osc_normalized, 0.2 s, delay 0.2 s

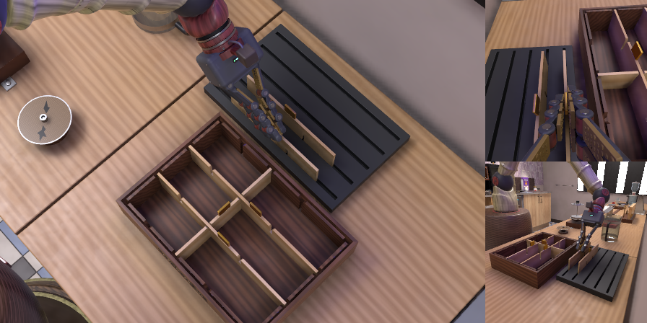R 625 -329 71, -19 -66 -73, -96 28 0, 4. Base. Camera 180 -572 1148, 31 22 -92, 52 -86 -3

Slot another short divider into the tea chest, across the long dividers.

[0.003, -0.001, 0.129, 0.000, 0.000, 0.000, 1.00, 0.000, 0.000, 0.000]
